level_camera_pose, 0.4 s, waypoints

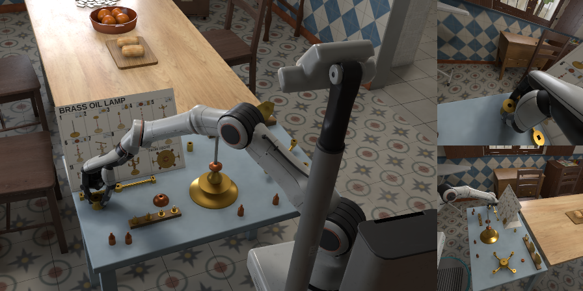R -348 1194 1204, -7 95 -30, -97 0 25, 8, tips 21 45 176, 22 86 178, 9 62 100, -14 57 89, -30 56 80. Camera 1975, 3 62 79, 100 -5 0
R413798551493595470403500525008t500500500i500500500m500500500r500500500l500500500

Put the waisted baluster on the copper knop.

R421781554493595470403501525000t501513497i502486496m500500493r499501493l500502494
